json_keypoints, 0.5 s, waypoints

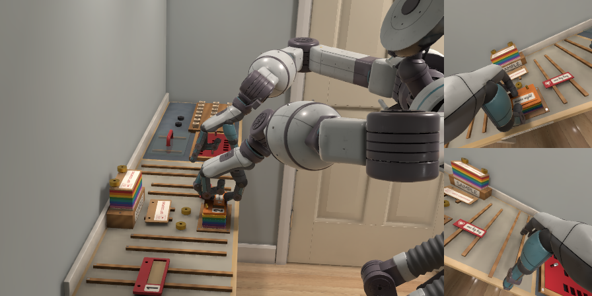R 693 -115 49, -1 14 -99, 100 0 -1, 84, tips 21 -14 152, 21 128 153, 8 55 93. L 667 179 48, 2 -16 -99, -100 -8 -1, 11, tips 24 -36 133, 26 -78 135, 9 -55 81. Base. Camera 616 1489 681, 3 -94 -35, -100 -5 4
{"right": {"points": [693.7, -132.1, 167.9, 640.6, -115.3, 49.5, 745.0, -115.3, 48.6], "thumb": [21.5, -13.6, 151.9], "index": [21.3, 127.8, 153.3], "middle": [8.3, 54.7, 92.7]}, "left": {"points": [664.2, 199.0, 166.5, 651.3, 178.1, 48.0, 681.7, 180.6, 48.2], "thumb": [24.2, -35.8, 133.0], "index": [26.2, -78.0, 135.1], "middle": [8.6, -55.5, 81.1]}, "base": [0.0, 0.0, 0.000]}

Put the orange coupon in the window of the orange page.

{"right": {"points": [693.9, -132.3, 167.7, 640.8, -115.4, 49.3, 745.0, -115.5, 48.5], "thumb": [21.4, -13.4, 151.8], "index": [21.3, 129.9, 153.1], "middle": [8.3, 54.7, 92.9]}, "left": {"points": [663.6, 199.5, 163.6, 656.1, 179.4, 45.1, 676.0, 181.2, 45.2], "thumb": [24.2, -39.0, 131.9], "index": [26.3, -75.0, 134.0], "middle": [8.6, -55.5, 80.9]}, "base": [0.0, -0.1, 0.000]}
